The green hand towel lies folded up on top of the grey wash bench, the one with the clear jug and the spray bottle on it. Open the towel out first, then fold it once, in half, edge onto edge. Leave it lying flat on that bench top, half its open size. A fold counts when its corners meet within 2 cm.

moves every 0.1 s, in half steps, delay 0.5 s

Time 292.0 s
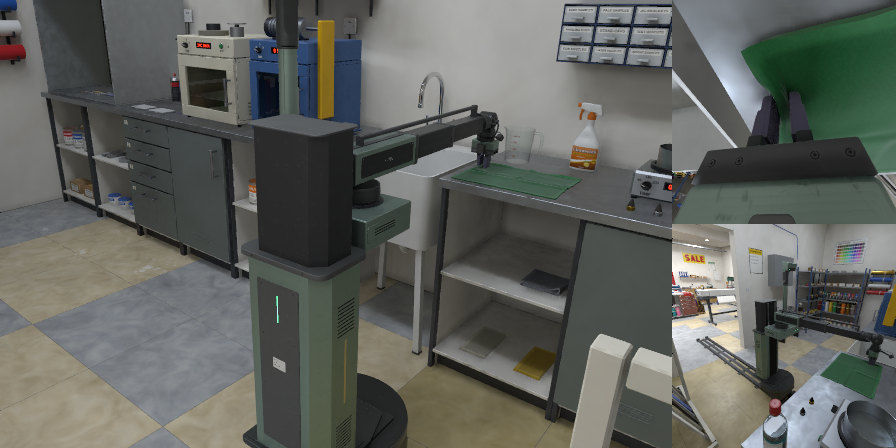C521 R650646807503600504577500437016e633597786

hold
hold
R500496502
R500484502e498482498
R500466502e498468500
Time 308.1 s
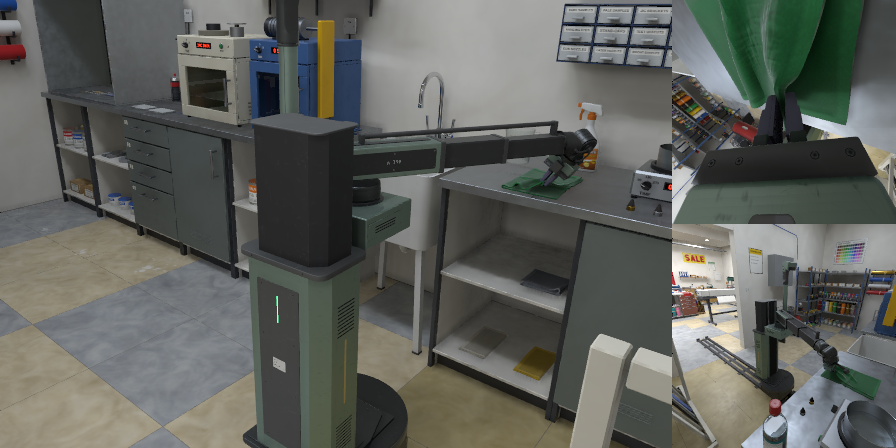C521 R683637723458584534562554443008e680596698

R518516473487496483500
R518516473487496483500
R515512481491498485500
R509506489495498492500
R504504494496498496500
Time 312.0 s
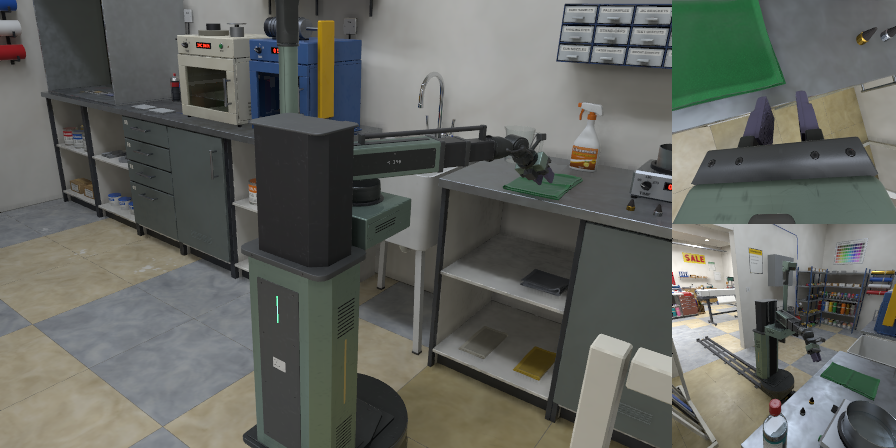C521 R673627698572564527561461430030e617596677

R500500500
hold
hold
hold
hold
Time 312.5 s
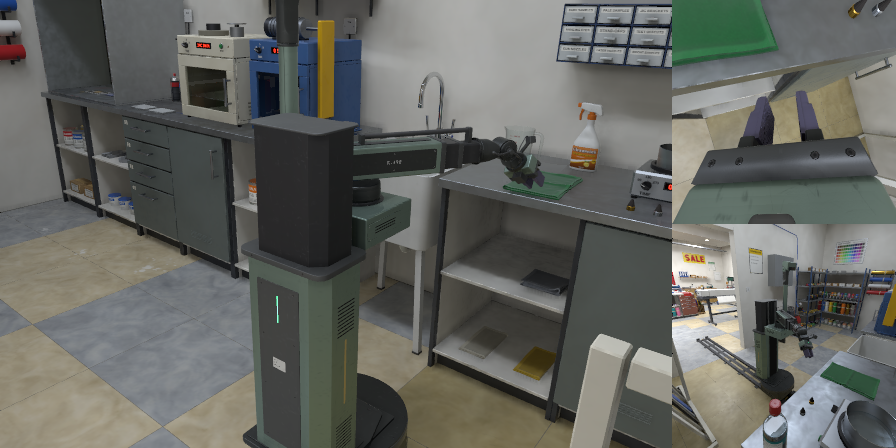C521 R663627689572564525560460430030e604596668

hold
hold
hold
hold
hold
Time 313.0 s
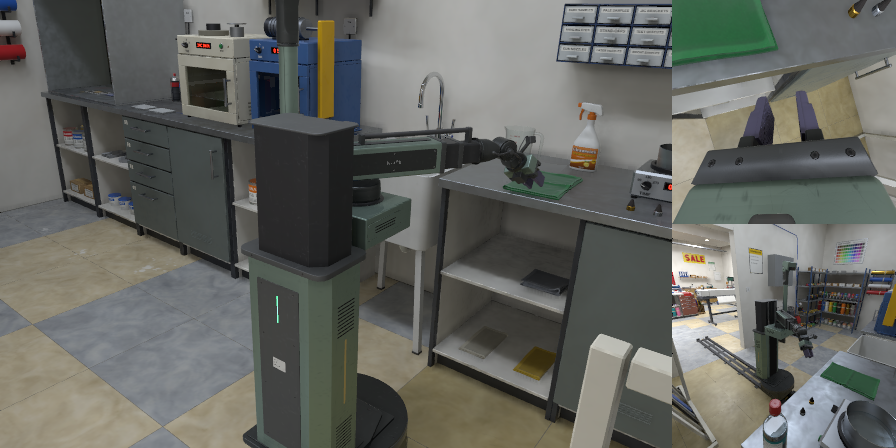C521 R663627689572564525560460430030e604596668

hold
hold
hold
hold
hold
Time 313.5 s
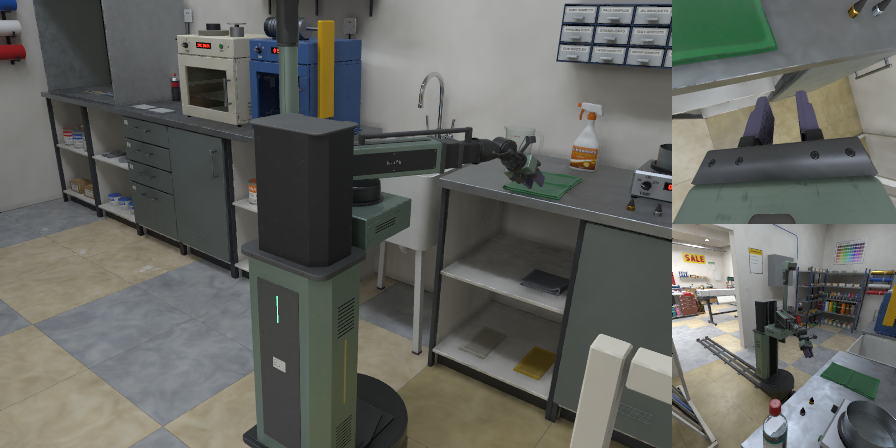C521 R663627689572564525560460430030e604596668

done
